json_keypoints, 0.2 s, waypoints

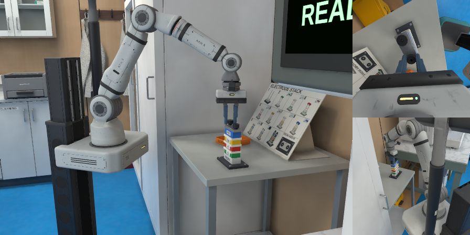R 584 43 163, 0 -1 -100, -96 -28 1, 23. Base. Camera 776 -1106 430, -33 92 -21, 94 34 -2
{"arm": {"points": [584.3, 44.1, 283.1, 604.4, 49.3, 162.9, 563.1, 37.2, 163.2]}, "base": [0.0, 0.0, 0.000]}

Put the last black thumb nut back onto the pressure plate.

{"arm": {"points": [585.1, 44.3, 282.1, 598.3, 33.0, 162.1, 570.1, 53.4, 162.1]}}
